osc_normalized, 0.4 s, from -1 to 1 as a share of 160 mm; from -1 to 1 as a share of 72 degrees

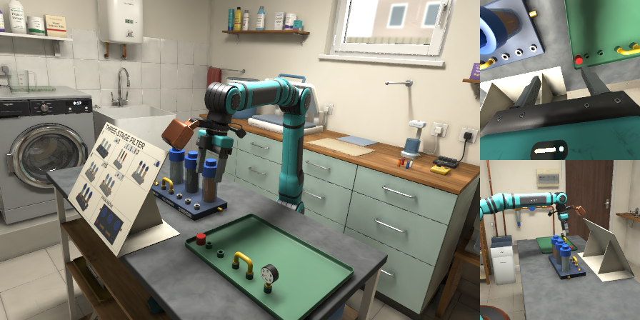R 502 542 1044, 14 10 -99, -61 79 -1, 79. Base. Camera 528 1410 1378, -13 -94 -31, -99 11 7

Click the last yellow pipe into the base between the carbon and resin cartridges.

[-0.211, 0.561, -0.111, -0.049, 0.064, 0.000, -0.43, 0.000, 0.000, 0.000]
